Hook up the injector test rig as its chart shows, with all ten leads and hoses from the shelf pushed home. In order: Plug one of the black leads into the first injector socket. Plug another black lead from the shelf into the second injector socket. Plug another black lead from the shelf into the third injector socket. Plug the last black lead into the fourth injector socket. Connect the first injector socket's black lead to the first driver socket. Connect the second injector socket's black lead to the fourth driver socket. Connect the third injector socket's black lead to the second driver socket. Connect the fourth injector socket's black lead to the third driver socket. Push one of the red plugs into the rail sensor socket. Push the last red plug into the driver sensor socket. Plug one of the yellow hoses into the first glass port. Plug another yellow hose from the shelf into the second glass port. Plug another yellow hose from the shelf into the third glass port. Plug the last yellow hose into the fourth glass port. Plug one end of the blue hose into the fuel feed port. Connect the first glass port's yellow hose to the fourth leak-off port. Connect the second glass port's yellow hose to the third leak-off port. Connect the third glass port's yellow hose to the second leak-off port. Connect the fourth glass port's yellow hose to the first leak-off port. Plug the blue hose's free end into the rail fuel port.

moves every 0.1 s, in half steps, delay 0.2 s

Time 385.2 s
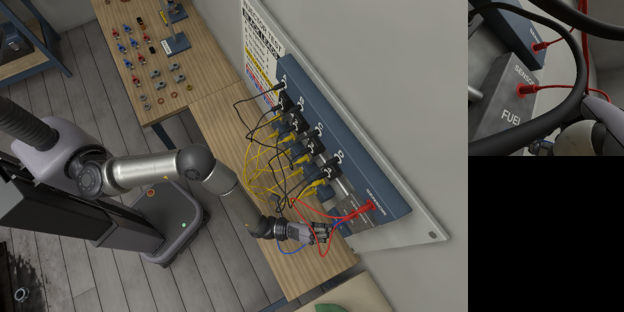C566 R550690277597519511522414454000t513533603i514547604m505537557r492534551e465648312

R543500530t503523489i504479490m500500498r500501498
Rm500500498
R511498512
R505498506
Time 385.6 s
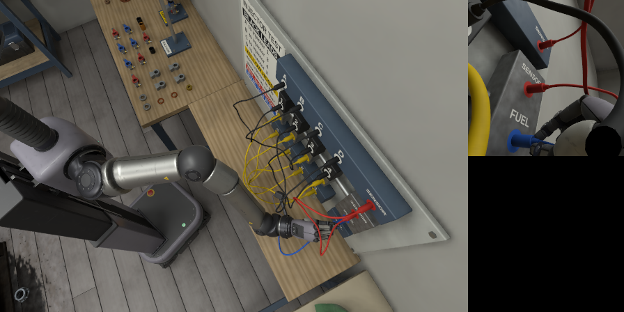C566 R553690279598519511522414454000t510533603i514545604m506537555r492534548e466649312

R503498508t506522490i503482491m500501499r500501499
R503498508
Rt506520491i503483492
Ri502484492
